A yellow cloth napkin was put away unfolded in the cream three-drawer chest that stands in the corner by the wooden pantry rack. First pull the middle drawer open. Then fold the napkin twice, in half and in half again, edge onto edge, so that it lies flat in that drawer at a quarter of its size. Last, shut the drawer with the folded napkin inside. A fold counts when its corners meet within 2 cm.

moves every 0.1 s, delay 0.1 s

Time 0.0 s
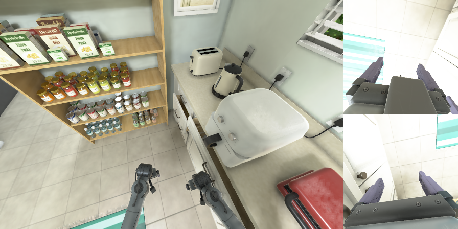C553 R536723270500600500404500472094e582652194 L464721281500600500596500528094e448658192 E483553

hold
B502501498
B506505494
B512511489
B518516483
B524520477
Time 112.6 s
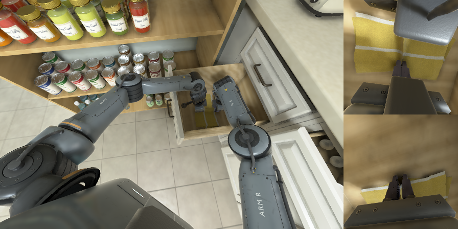C569 R574682329514599501501500400027e555587259 L546684328526597501502500400003e457601317 E531569

R485496499500497505500
R482499499500498506500
R485504499499499504500
R491508499499499503500
R495509499
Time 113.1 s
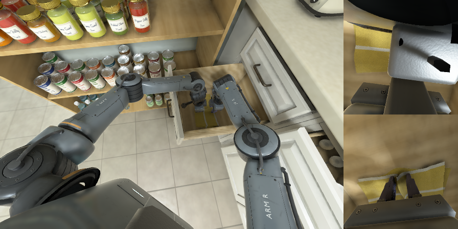C569 R567683329506600500504500400030e556586259 L546684328526597501502500400003e457601317 E531569

R499508500500500500510
hold
R499503499500500500521
R500503498
R500504498500500500512
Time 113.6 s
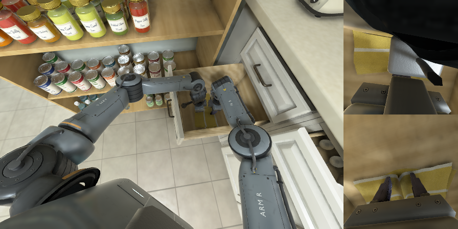C569 R567684329505600500504500400050e554587259 L546684327526597500502500400003e457601317 E531569

R500503498
R500503497500500500511
hold
R501504497500500499511
hold
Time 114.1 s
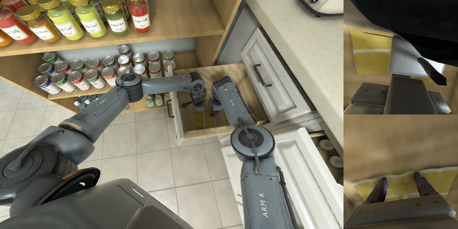C569 R567684329505600501504500400083e555587259 L546684327526597500502500400003e457601317 E531569

R500503497 L499502499500499500500
hold
R501504497500499500500
hold
hold
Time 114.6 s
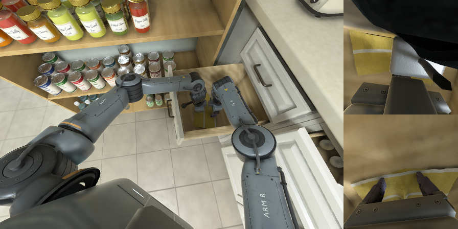C569 R567684329505600501505500400083e556587259 L546684327526597500502500400003e457601317 E531569

R501506497
R501507497500500499493
R501508497
R501508497500500500490
hold
R502507497500499499490
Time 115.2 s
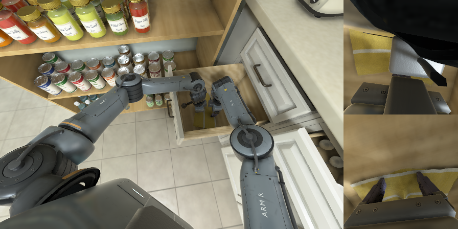C569 R567684329504600500504500400074e555587259 L546684327526597500503500400003e457601317 E531569

R501508498500499499490
R501508498500500499490
R501507497500500499490
R501507497500500499490
R501508497500500499490
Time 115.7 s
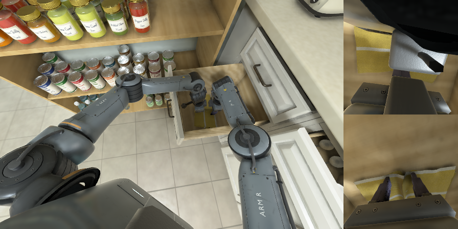C569 R567684329505600500505500400051e554588259 L546684327526597501503500400003e457601317 E531569

R501508497500500499490
R500507497500500499493
hold
R501508497
hold
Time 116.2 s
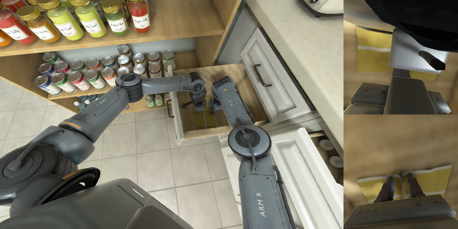C569 R568684329505600500505500400039e553588259 L546684327526597501503500400003e457601317 E531569

hold
R501505497
R501503497500500499490
R501500498
R501498498500501499490
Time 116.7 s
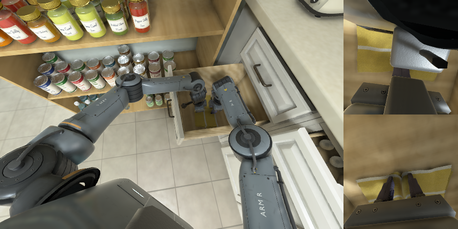C569 R568684329505600500505500400038e555587259 L546684327526597501503500400003e457601317 E531569

R501498499
R501498499500500500490
R500500499500500500490
R499501499500500500491
R499501499500500500491
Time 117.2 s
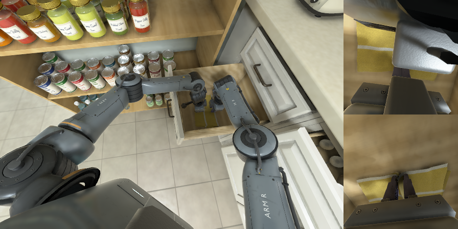C569 R568683329506600500504500400018e556586259 L546684328526597501503500400003e457601317 E531569

R500500499500500500491
R500501500
R500502500500500500493
R499502499
hold
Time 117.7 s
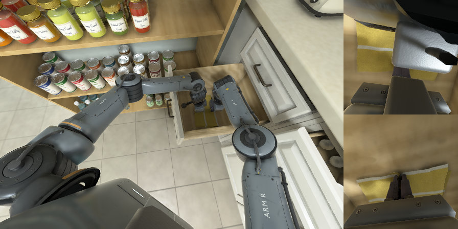C569 R568684329506600500504500400004e556587259 L546684327526597501503500400003e457601317 E531569

hold
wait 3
R499497500 L499499499
R499493500500499500500 L499495499
R500487500501498500500 L500488499501499500500
R501482501501498500495 L501482499501498500500
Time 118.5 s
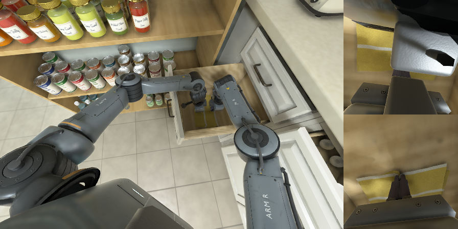C569 R568681329506600501506500400003e560583259 L545682327526597501503500400003e456600318 E531569

R501478502502498500500 L502479499501497499500
R499477502502498500500 L500478500502498500500
R500476501501498500500 L500477501502498500500
R500476502501498500500 L500476501502498500500
R500475504502498500500 L500475502502498500500e499482506
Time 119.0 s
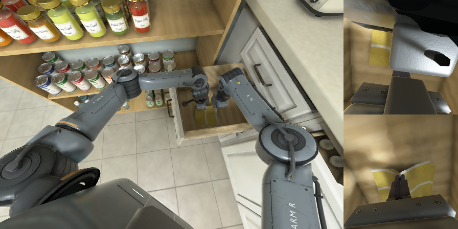C569 R568669329506600504509504400002e568573257 L546670327526596505508503400003e455596320 E531569

R500474505502498500500 L500475504e500476507
R499473505 L499475505502499500500e500474507
R499473505501499500500 L499474505502498500500e500474506
R499475505502498500500 L499475505e499474505
R500478505502499500500 L499478504501499500500e502478503
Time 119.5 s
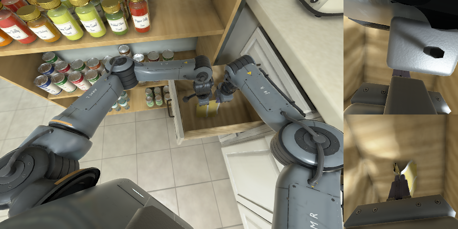C569 R568653332506599508513507401002e570564256 L545654330527596509510507401003e455582324 E531569

R500483504501499500500 L500484503502499500500e501482502
R499489502501499500500 L499490502e502487501
R499495501 Le500493501
L500498500
hold
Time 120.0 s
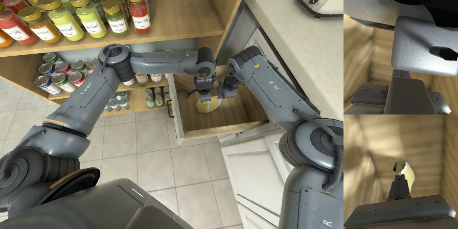C569 R568647334506599510513509401002e570561256 L545649330526596511511508401003e454575324 E531569

hold
hold
hold
L501501500
R501500500
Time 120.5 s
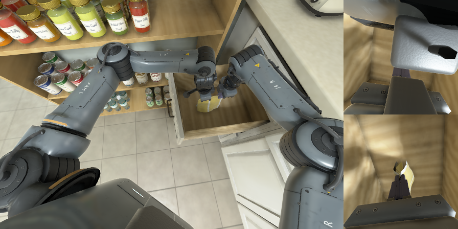C569 R568647334506599510513509401002e570561256 L545649330526596511511508401003e455575324 E531569

hold
hold
hold
hold
hold
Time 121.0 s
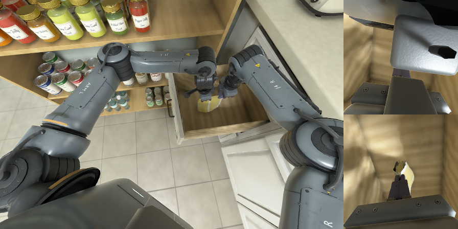C569 R568647334506599510513509401002e570561256 L545649330527596511511508401003e455575324 E531569

hold
hold
hold
hold
hold
